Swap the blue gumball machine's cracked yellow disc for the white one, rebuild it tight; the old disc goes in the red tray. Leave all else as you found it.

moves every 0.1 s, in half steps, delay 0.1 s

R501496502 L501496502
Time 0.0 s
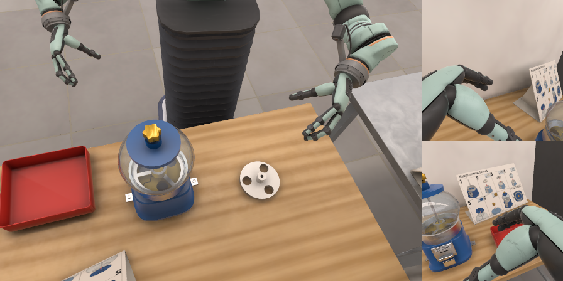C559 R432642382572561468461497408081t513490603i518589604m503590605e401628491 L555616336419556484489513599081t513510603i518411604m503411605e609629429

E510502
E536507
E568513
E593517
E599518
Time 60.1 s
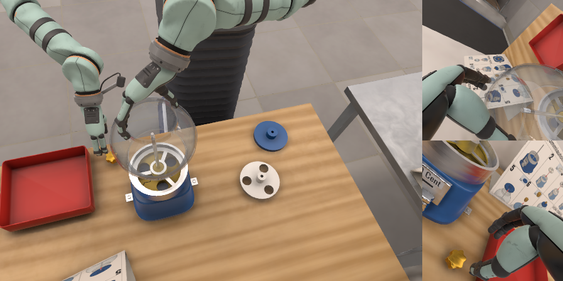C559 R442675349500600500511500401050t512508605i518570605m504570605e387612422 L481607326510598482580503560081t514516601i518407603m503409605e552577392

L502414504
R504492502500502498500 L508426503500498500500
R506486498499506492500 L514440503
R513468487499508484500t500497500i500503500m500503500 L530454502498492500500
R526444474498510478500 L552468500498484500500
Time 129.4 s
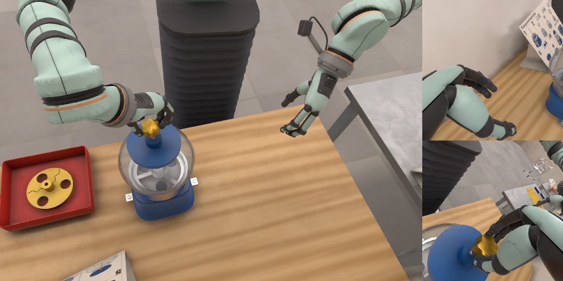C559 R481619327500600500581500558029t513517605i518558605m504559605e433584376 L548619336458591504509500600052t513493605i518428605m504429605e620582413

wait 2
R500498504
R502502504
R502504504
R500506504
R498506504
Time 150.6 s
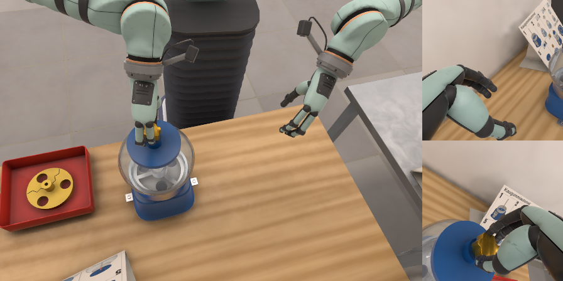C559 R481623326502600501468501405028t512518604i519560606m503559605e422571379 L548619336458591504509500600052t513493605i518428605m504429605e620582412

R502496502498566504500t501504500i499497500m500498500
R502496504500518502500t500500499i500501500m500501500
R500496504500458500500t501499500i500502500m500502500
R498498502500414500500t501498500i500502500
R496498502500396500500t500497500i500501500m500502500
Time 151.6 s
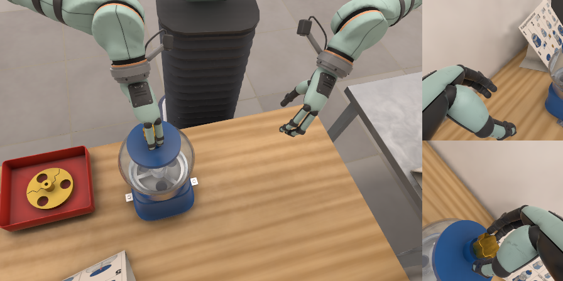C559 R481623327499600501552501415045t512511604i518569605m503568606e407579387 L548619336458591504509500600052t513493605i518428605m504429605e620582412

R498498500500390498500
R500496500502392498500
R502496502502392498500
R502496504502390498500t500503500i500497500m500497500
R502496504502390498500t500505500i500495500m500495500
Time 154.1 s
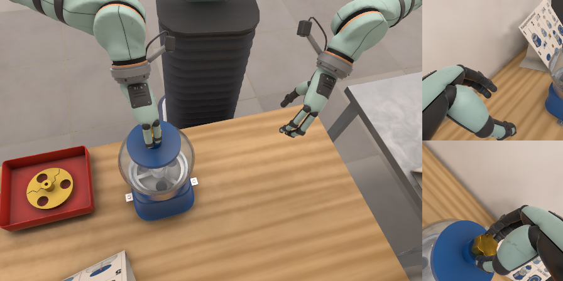C559 R481623326500600501508501400028t512518604i518560606m503558605e414574383 L548619336458591504509500600052t513493605i518428605m504429605e620582412

R502498504498610502500e588462462
R502496504500602502500t502511498i499490498m500496499
R502496504498564502500t501504500i500497500m500499500
R502496504498516502500t500499500i500501500m500501500
R500496504500460500500t501499500i500501500m500501500
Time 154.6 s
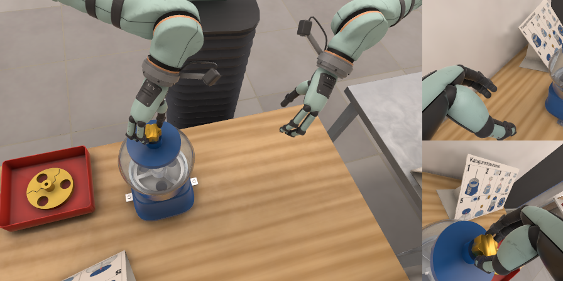C559 R481623326500600500435500424030t511517605i518561606m503559605e429567377 L548619336458591504509500600052t513493605i518428605m504429605e620582412

R500498504502414500500t501498500i500502500m500502500
R498498504500394500500t500497500i500502500m500502500
R498496502498390498500t500495500i500506500m501506500
R500496502500390498500t500494500i500508499m501508499
R500498502500392500500i500505499m500506500
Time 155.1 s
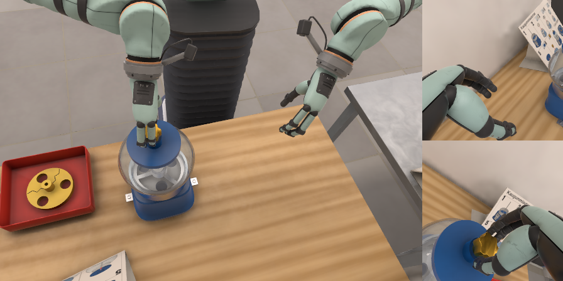C559 R481623327499600501514501401039t512513605i518566606m503564606e410576385 L548619336458591504509500600052t513493605i518428605m504429605e620582413

R500498500500392498500m500503500
R500496500500390498500i500499500
R500496500500392496500
R500498502502392496500
R500498502502390498500
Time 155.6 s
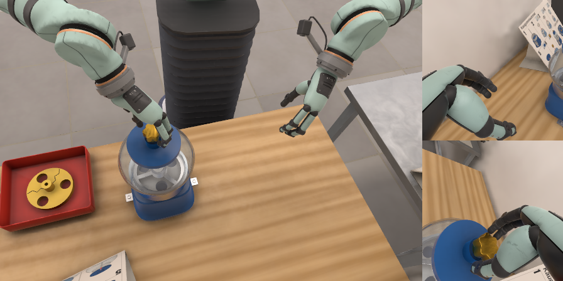C559 R481623326499600500592501461046t512510605i518569605m504569605e410583386 L548619336458591504509500600052t513493605i518428605m504429605e620582412

R502496502502390500500t500503500i500497500m500497500
R504496504502390500500t500505500i500495500m500495500
R504496506500398500500i500495500m500495500
R504494506500438500500t500505500i500495500m500495500
Rt500504500i500495500m500495500e537504489
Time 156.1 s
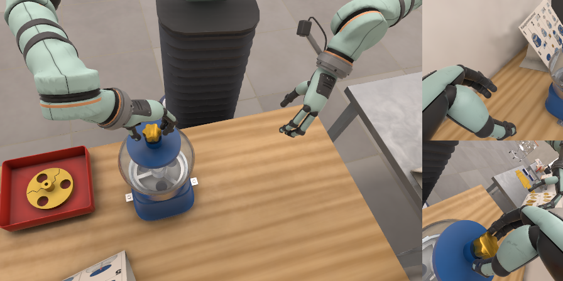C559 R481623326501600500584499554038t512514605i518564605m504564605e431584376 L548619336458591504509500600052t513493605i518428605m504429605e620582412

Rt500504500i500495500m500495500
R496498504500500502500t500499500i500495500m500495500
Ri499500500m500495500
R500498502t501506499i499496499m500498499
R500498502500508500500t501513498i499492498m500496498
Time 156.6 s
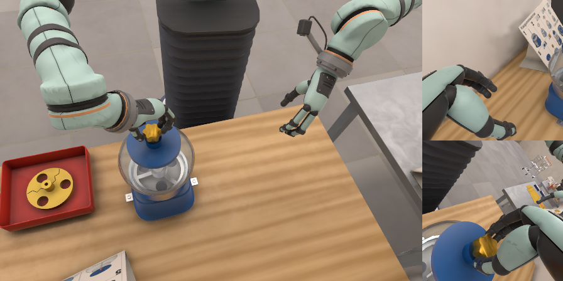C559 R481623327500600500582500557033t512515605i518560606m503559606e433585376 L548619337458591504509500600052t513493605i518428605m504429605e620582413

R498498502500546500500t501516497i500491498m500496498
R496498502500586500500
R496498502500604500500t501516497i500490498m500495499
R498496502498608500500t502516496i499489497m500494498
R498496502498610498500
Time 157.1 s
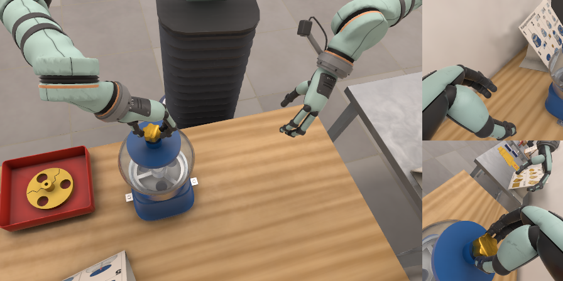C559 R481623326499600501600501496029t511518604i519560605m503559605e414587384 L548619336458591504509500600052t513493605i518428605m504429605e620582413

R498498502498610498500i499488497
R500498504500608498500
R500496504500608498500
R500496504498610498500
R500498504498610500500
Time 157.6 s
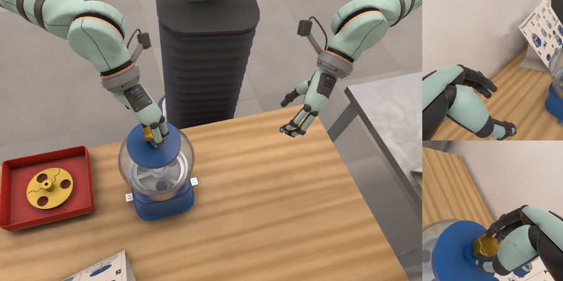C559 R481623326500600501548501412028t511518604i519560605m503559605e408579387 L548619336458591504509500600052t513493605i518428605m504429605e620582412

R500496504500608500500
R500496504500610502500
R500496504498610502500
R500496504498602502500t502511498i498491498m501495499
R500496504500564502500t501504500i499497500m500498500
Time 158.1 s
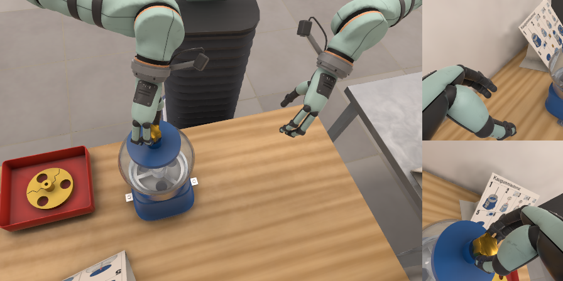C559 R481623326501600500450501414028t512518604i519560605m503559605e426572378 L548619336458591504509500600052t513493605i518428605m504429605e620582412

R500496504500516502500t500499500i500501500m500501500
R500496504500460502500t500499500i501501500m500501500
R498498504500414502500t500498500i501502500m500502500
R498498502500394500500t500498500i500502500m500502500
R498496502500390498500t500495500i500505500m500506500
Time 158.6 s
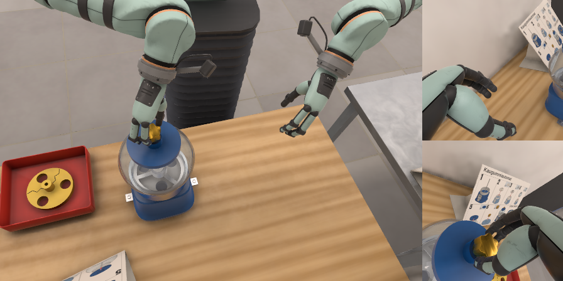C559 R481623327500600501472501404033t512516604i519563606m503562606e417577381 L548619336458591504509500600052t513493605i518428605m504429605e620582413

R498496502500390498500t501494500i499506500m501507500
R500498502500390498500
R500498500498390498500i499502500
R498496500500392498500
R498496500500392498500
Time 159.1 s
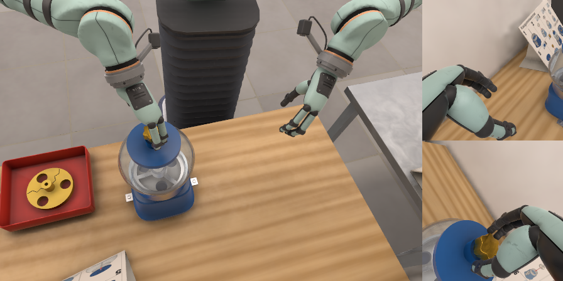C559 R481623327499600500569501427046t513510604i518569606m503569606e407583388 L548619336458591504509500600052t513493605i518428605m504429605e620582413

R500496500500390498500
R502496502502390498500
R504498504502390498500t500504500i500497500m500497500
R504496504502392500500t500506500i500495500m500495500
R502496504500398500500m500495500
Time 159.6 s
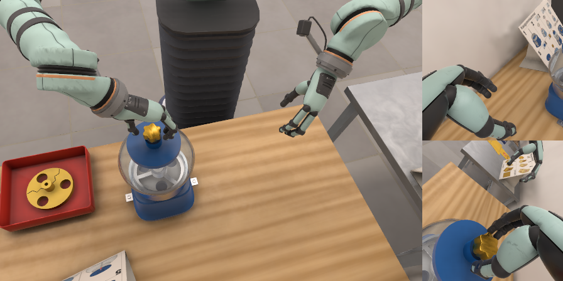C559 R481623326500600500597500522043t513511604i518567606m503568606e424587379 L548619336458591504509500600052t513493605i518428605m504429605e620582412

R502496504500436500500t500505500i500494500m500494500
Rt500504500i500494500m500494500
Rt500504500i500494500m500494500
Rt500499500i500498500m500494500
Rt500501500i500497500m500499500
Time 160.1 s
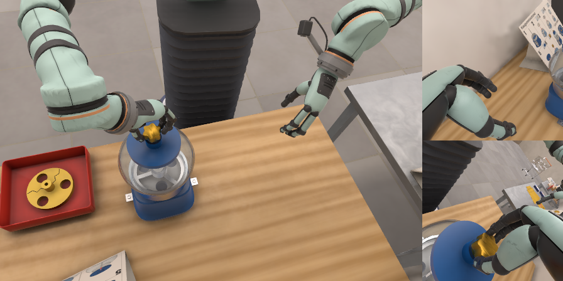C559 R481623326501600500582499557031t512516605i518561606m503559606e433585376 L548619336458591504509500600052t513493605i518428605m504429605e620582413

Rt501507499i500493499m500498499
R498498502500508502500t502515497i499489497m500496498
R498498502500546502500t502521495i499486496m500493497
R498496504500588500500i499486496
R496496504498606498500t502520495
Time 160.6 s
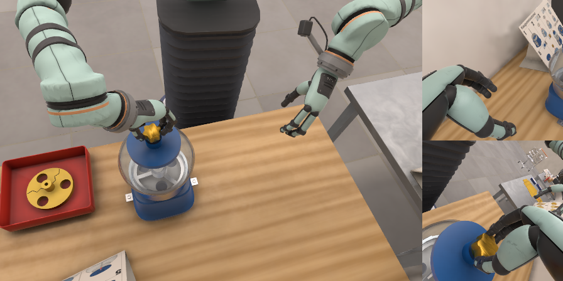C559 R481623326499600500593501536029t512517604i518559606m503558605e423587380 L548619336458591504509500600052t513493605i518428605m504429605e620582413

R496496502498608498500
R498496502500608498500t504520495i499486496
R498496504500610498500
R500496504500610498500
R500496504498608498500
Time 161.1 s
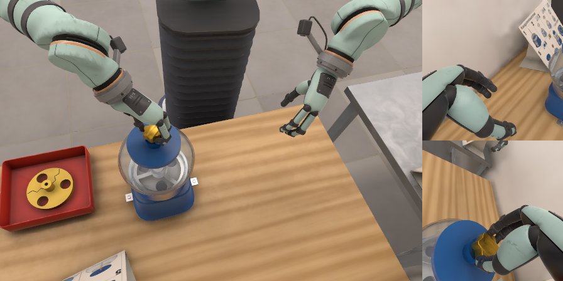C559 R481624326499600501579501438028t512518604i518560606m503559605e407582388 L548619336458591504509500600052t513493605i518428605m504429605e620582413

R500496504498608500500
R500496504500610500500
R502496504500610500500
R502496504498610500500e571470461
R502496504498610502500
